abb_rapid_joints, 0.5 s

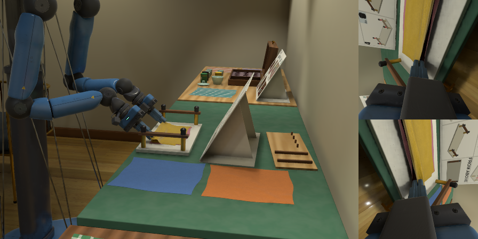R joints -32 -21 119 -29 -57 -51, 442 -95 843, 77 0 -64, 64 0 77, 2. L joints -25 -23 121 -24 -53 -59, 443 129 843, 77 0 -64, -64 0 -77, 2. Torso joints 663. Base. Camera 826 -1668 1338, -16 95 -26, 98 17 2
T_ROB_R: MoveAbsJ [-32.3,-20.7,119.4,-29.3,-57.1,-51.0], vmax, fine, tool0;
T_ROB_R: g_MoveTo 2.0;
T_ROB_L: MoveAbsJ [-24.5,-23.2,121.2,-23.6,-53.2,-58.8], vmax, fine, tool0;
T_ROB_L: g_MoveTo 2.0;
Set_torso [662.7];
Set_base [0.0,0.0,0.0];

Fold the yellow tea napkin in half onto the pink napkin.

T_ROB_R: MoveAbsJ [-33.2,-21.4,119.9,-30.0,-57.3,-49.9], vmax, fine, tool0;
T_ROB_R: g_MoveTo 16.0;
T_ROB_L: MoveAbsJ [-24.9,-24.1,121.8,-24.0,-53.0,-58.3], vmax, fine, tool0;
T_ROB_L: g_MoveTo 16.0;
